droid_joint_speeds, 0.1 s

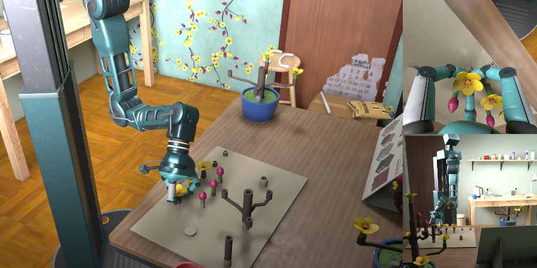R joints 46 0 115 -35 -94 -125, 255 -275 27, 0 0 -100, 35 94 0, 10, tips 0 -16 137, 10 6 138, -10 6 138. Torso joints 646. Base. Camera 248 -1156 824, 7 83 -55, 100 -8 0

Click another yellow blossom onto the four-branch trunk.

[0.00, 0.00, 0.00, 0.00, 0.00, 0.00, 1.00, 0.000, 0.000, 0.000, -0.012, -0.004, -0.017, 0.012, -0.004, -0.017, 0.000, 0.000, 0.000, 0.00]
